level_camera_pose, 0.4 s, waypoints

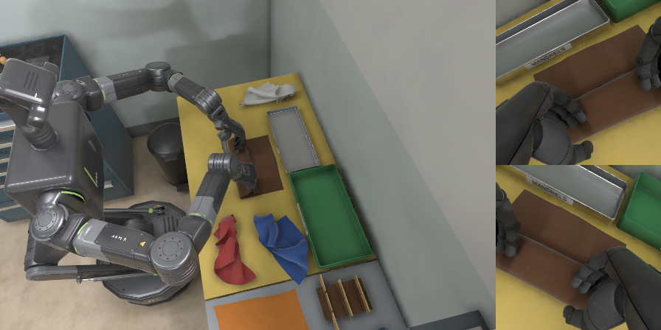R -91 993 550, -35 92 18, 93 31 22, 26, tips 15 26 124, 21 67 125, 4 67 126, -12 68 122, -28 70 109. L -120 993 668, -23 92 -31, -93 -30 -22, 26, tips 15 -26 124, 21 -67 125, 4 -68 126, -13 -68 122, -28 -69 110. Base. Camera 1037, -5 86 52, 100 6 0
R477748387465592518593531522026t500500500i500500500m500500500r500500500l500500500 L470748417477592469407470478026t500500500i500500500m500500500r500500500l500500500 B500500500

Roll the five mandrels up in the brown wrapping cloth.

R479749388465592518592531522027m500503501 L472748417477592468407470478028m500499500
